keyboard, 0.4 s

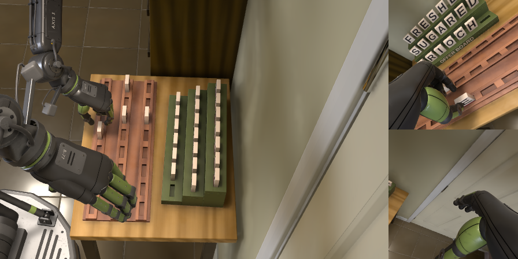R -115 746 369, 0 100 0, 99 0 -13, 96, tips 15 -12 123, 21 106 124, 4 106 125, -13 107 122, -28 104 102. L -182 1161 780, 1 100 0, -100 1 0, 13, tips 15 -27 124, 15 -67 126, 6 -43 74, -10 -40 66, -22 -40 59. Base. Camera 1235, 5 83 55, 100 -6 0

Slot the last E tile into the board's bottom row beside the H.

L> a1 f14 x6 thumb 1 -5 -1 index 1 6 -1 middle 0 0 -1 ring 0 0 -1
